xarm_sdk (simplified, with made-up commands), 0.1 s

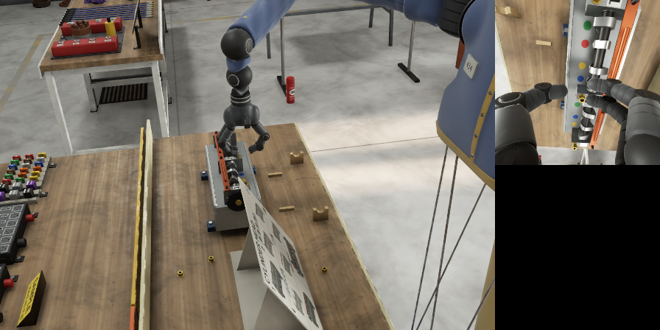R 676 -404 198, 1 -1 -100, 100 1 1, 31, tips 0 -28 159, 15 26 160, -15 26 160. Base. Camera 873 1090 1081, -12 -84 -52, -98 17 -5
arm.set_servo_cartesian([676.2, -404.0, 197.8, 179.6, 0.7, 90.7])
arm.set_gripper_position(174)
arm.move_thumb(0.0, -27.7, 158.8)
arm.move_index(15.2, 25.9, 160.0)
arm.move_middle(-15.2, 26.0, 160.2)
base.move(0.0, 0.0, 0.0)

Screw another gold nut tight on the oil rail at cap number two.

arm.set_servo_cartesian([655.1, -353.8, 202.2, 179.9, 0.4, 100.5])
arm.set_gripper_position(180)
arm.move_thumb(0.0, -28.2, 159.4)
arm.move_index(15.2, 26.3, 160.1)
arm.move_middle(-15.2, 26.6, 160.2)
